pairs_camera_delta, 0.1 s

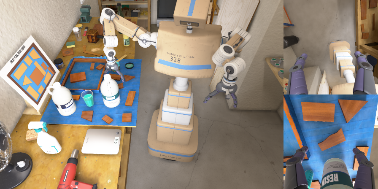R -205 -115 1444, 3 69 72, 97 16 -19, 124, tips 0 -71 146, 0 70 147. L 403 45 1012, 3 69 72, -98 -14 17, 126, tips 0 75 146, 0 -74 147. Base. Camera 1056, -3 -69 -72

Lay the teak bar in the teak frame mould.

R: position x=-2 y=-9 z=+7 rotation rx=-0.1 ry=-0.1 rz=+0.1 grip=+1 thumb thumb_x=+0 thumb_y=+0 thumb_z=+0 index index_x=+0 index_y=+1 index_z=+0 | L: position x=+1 y=+0 z=+0 rotation rx=-0.1 ry=-0.1 rz=+0.1 | base forward=+0 left=+0 turn_left=+0.0
